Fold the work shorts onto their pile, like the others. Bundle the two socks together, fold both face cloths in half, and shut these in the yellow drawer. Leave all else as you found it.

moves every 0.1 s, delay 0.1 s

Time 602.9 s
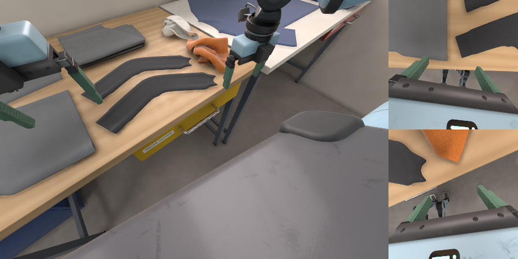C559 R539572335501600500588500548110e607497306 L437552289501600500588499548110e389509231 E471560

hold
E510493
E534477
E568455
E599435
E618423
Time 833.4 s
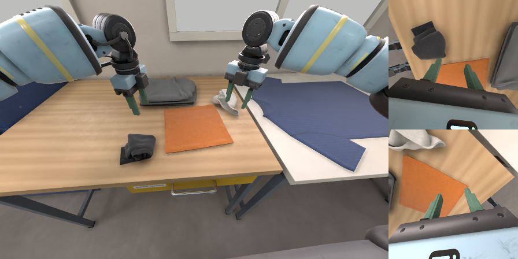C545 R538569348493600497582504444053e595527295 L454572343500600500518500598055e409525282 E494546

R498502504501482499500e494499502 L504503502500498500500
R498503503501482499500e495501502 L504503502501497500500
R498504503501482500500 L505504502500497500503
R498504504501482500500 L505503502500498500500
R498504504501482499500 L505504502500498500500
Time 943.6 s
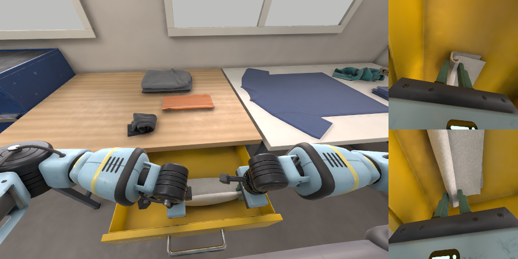C545 R543628289499600508490492599022e620564278 L487630283500600507490493599021e411565282 E494546

R500498495497499500500 L500499495497500500500
R501499495497499500500 L501499495497500500500
hold
hold
hold
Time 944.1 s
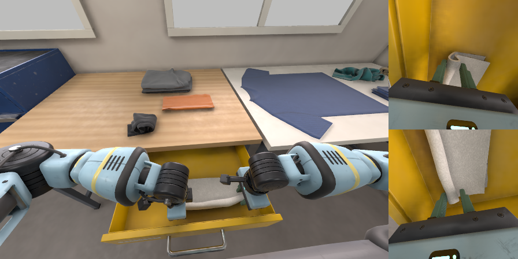C545 R544628287500600504489496599032e620564278 L487630281500600504490496599032e412565282 E494546

R500496497499501500506 L500495497499500500506
R500491494497501500512 L500490494498500500511
R499484495 L499484495498500500500
R499479498498500500500e499487505 L499479498498500500500e498486503
R498475502 L499475502
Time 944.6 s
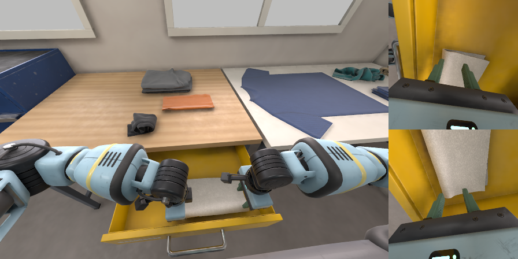C545 R544621285500600501490499599044e620561279 L487623279500600501490499599043e411562283 E494546

R497473505499500499503 L498473505499499500503
R497473507 L497473507
R497475509500500500500 L497475508
R496476512 L496477511
R495477514 L495477514
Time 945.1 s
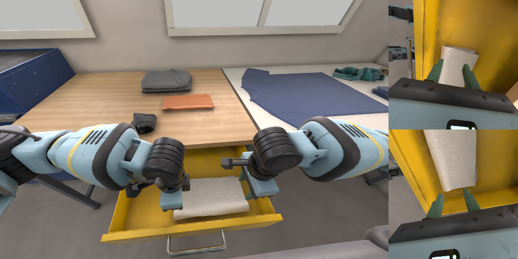C545 R542607290500600500490500599047e618554282 L486609283500600500489500599046e409553284 E494546

R494479517 L494478517
R493480519500500500503 L493480519500500500503
R493482520 L494482520
R493484520 L494484520
R494489517 L495488517
